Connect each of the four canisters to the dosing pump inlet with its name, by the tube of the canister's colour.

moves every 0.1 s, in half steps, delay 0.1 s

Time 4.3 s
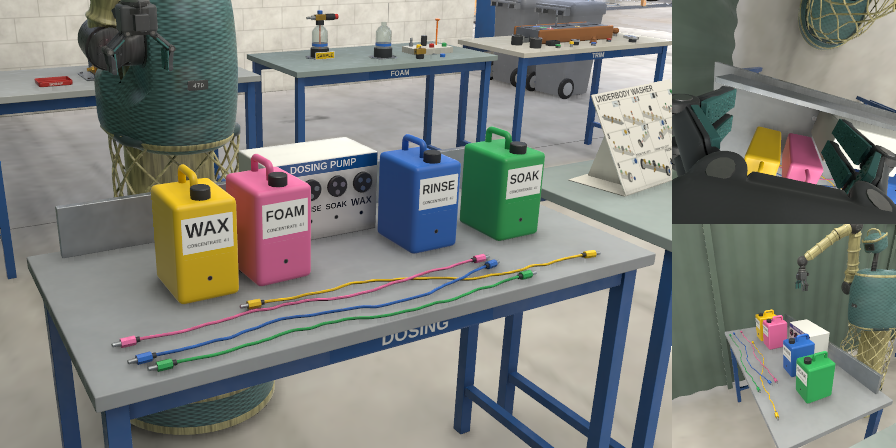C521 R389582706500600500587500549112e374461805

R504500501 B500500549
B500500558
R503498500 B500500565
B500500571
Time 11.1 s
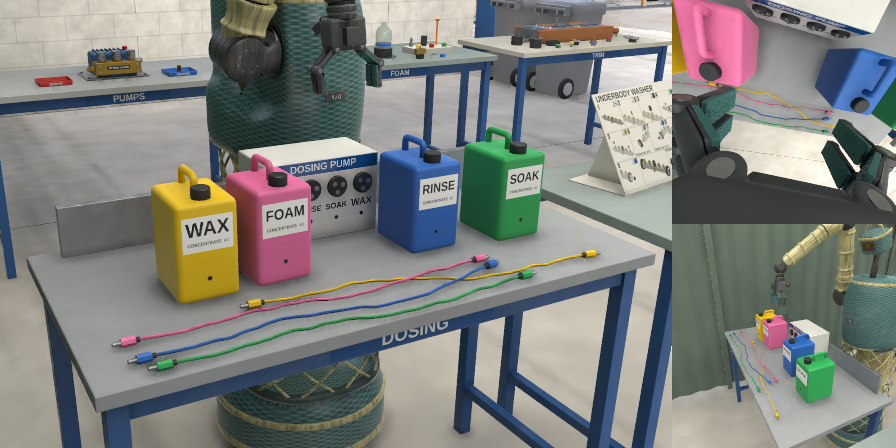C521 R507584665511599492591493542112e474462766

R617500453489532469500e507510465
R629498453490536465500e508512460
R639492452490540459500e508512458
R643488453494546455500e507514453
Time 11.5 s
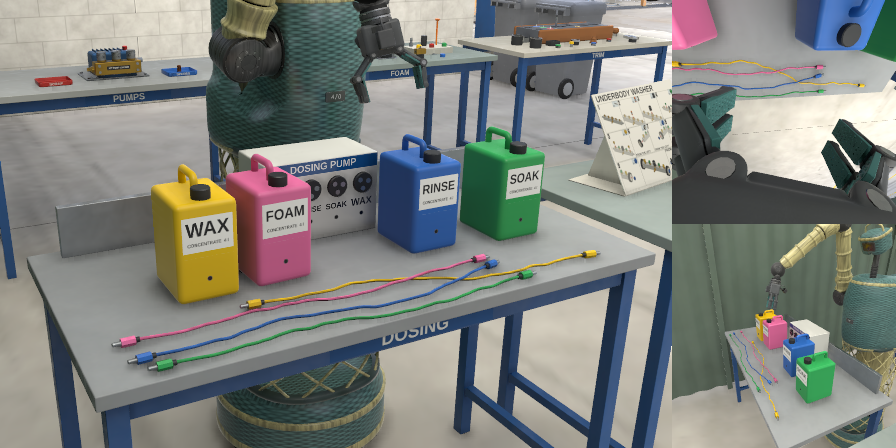C521 R535584654531593478595472517112e479465757

R644484455499552451500e507516450
R644478455503556446500e506518446
R640474456508560443500e504520442
R633472460511562441500e504524439
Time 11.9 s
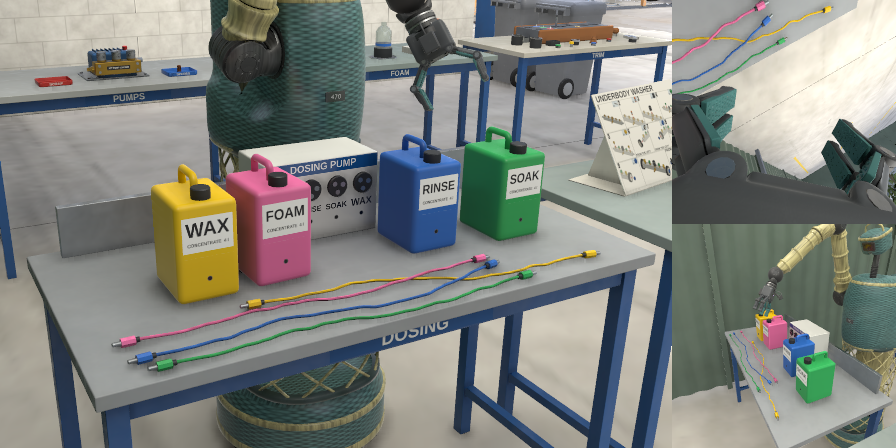C521 R563581646548580465582445486112e482469750

R624472463517566438500e503526435
R612474467524570439500
R598478470531572438500e497530426
R583484476534574438500e484532411
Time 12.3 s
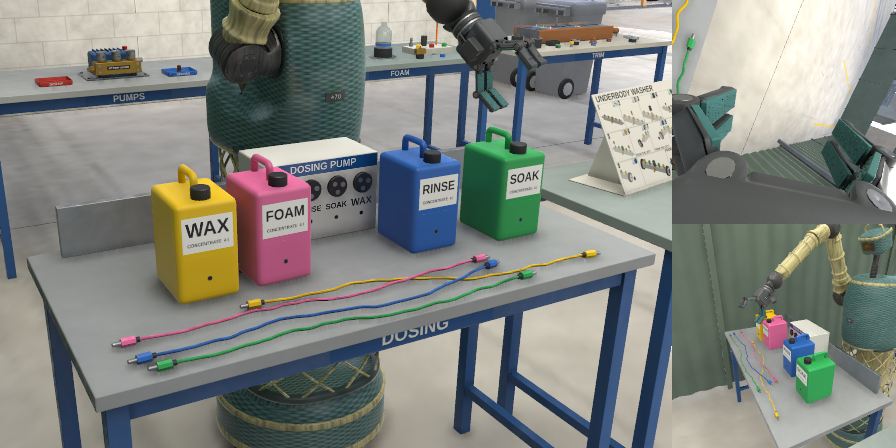C521 R590576637557563448535423446112e489475741

R568490477540578438500e486536412
R551502486547578442500e496540422
R542512497548578446500e507542436
R533522510549580450500e517540449
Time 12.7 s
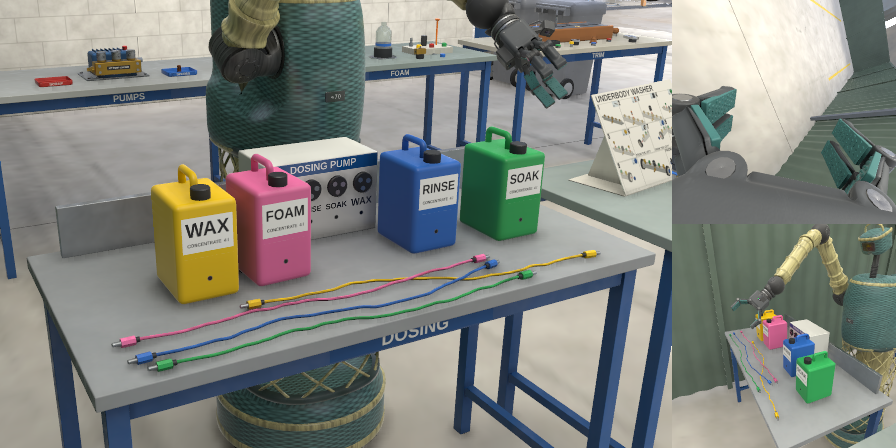C521 R606575633547558433456450425112e489485722

R520532517555582453500e517542452
R506536517557580458500e508542449
R494538514555576462500e500542446
R487534510552574465500e493542445
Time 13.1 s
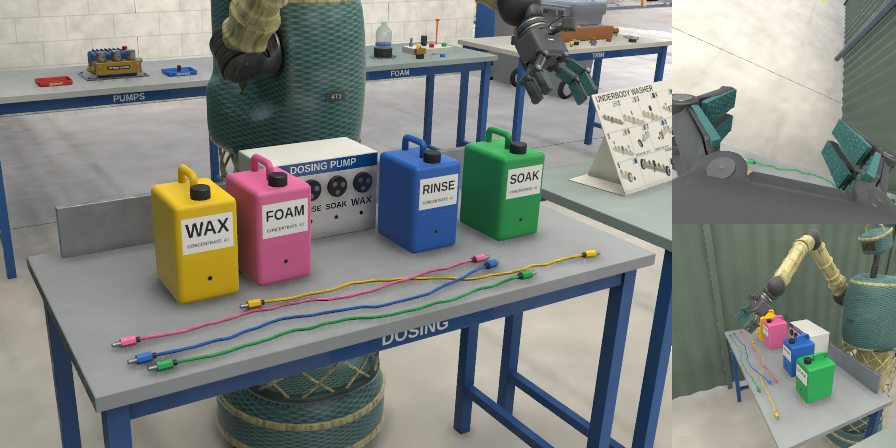C521 R610582637528573438409499458112e491494711

R482532507551572469500e487542445
R479530507548568474500e484540448
R477526506547564479500e484538451
R479522507545560483500e484538453
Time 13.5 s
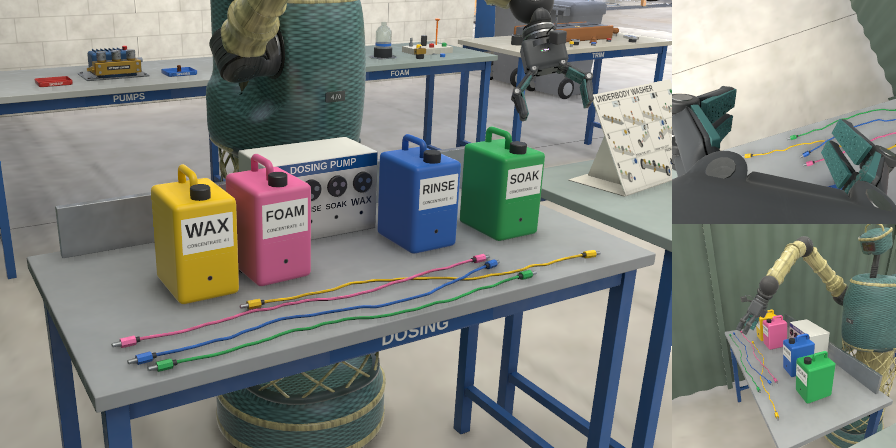C521 R606589639517588457405526516112e488502700

R480520509542556486500e483536458
R482516510540552489500e483536460
R483512511535548493500e484532465
R484508510533542496500e486530469
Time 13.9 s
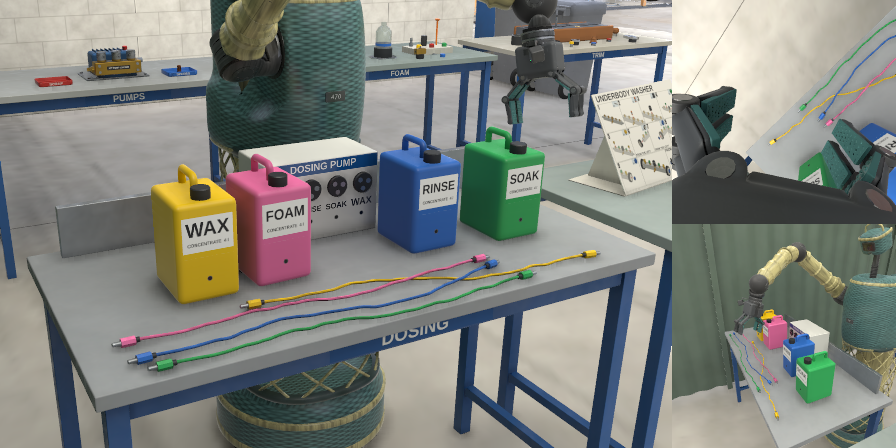C521 R602592640513596477421524556112e485508693

R489506511530536496500e487526473
R489504508527532499500e489526477
R489502508524526499500
R493502507518522499500
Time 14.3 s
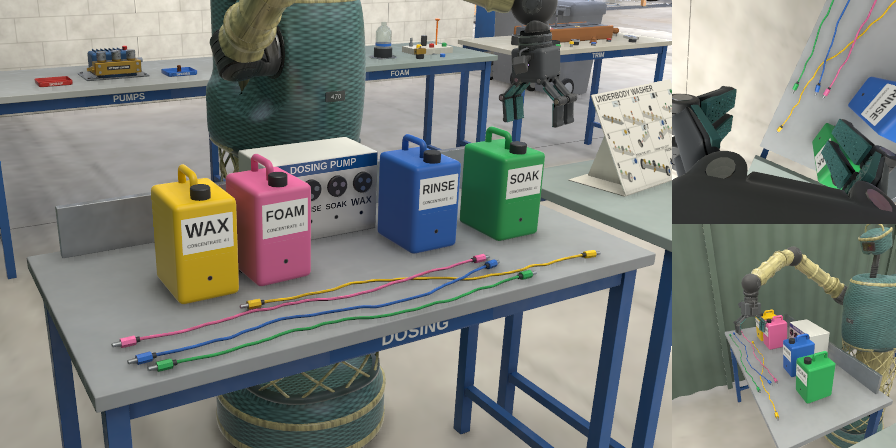C521 R599594642512599496442510581112e482514687

R494498506514516500500
R496498504510510501500
R499500501506506500500
hold
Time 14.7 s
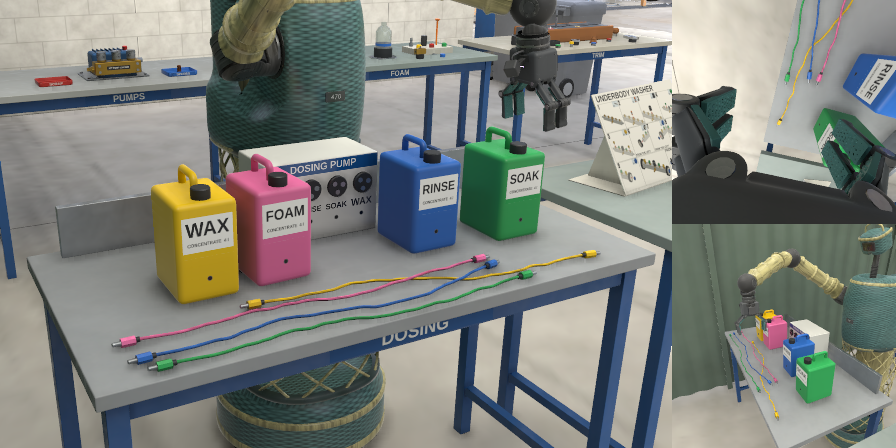C521 R598594644512599506453500588112e481516685

hold
hold
R499522501500500500460
R499550501500500500460
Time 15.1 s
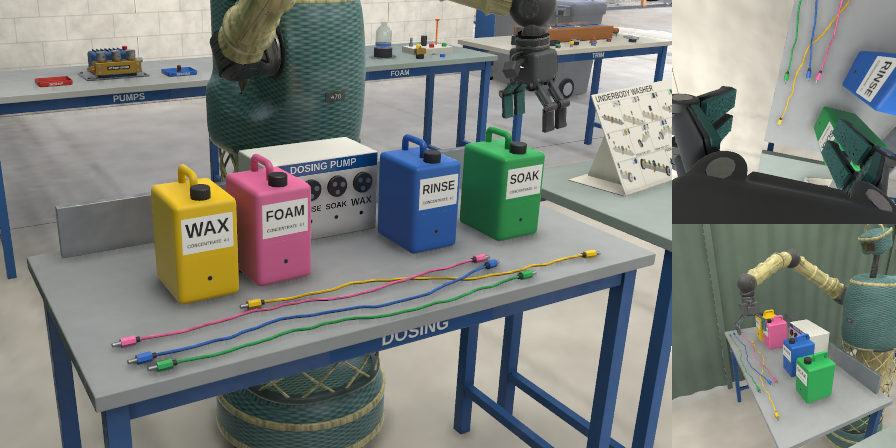C521 R598594644512599506454500589112e481517684

R497578500500500500460
R497594500
R497602500
R497606500
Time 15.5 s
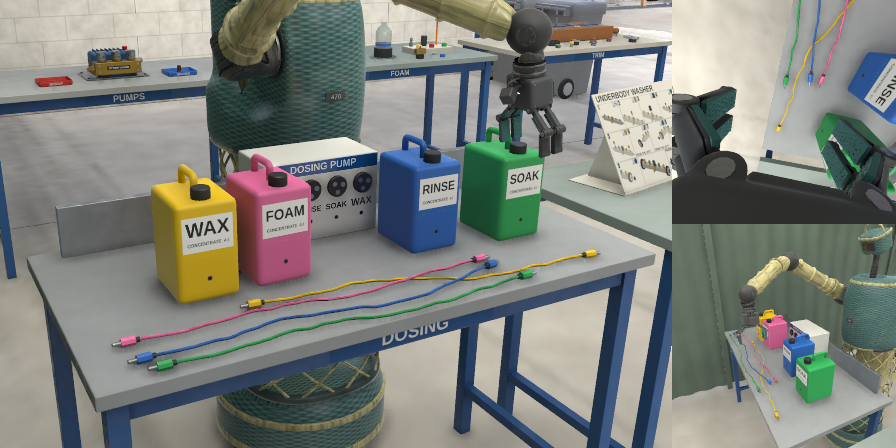C521 R597612643512599507454500589112e482524680

R497608500
R497610500500500500460
R496610501
R496608501
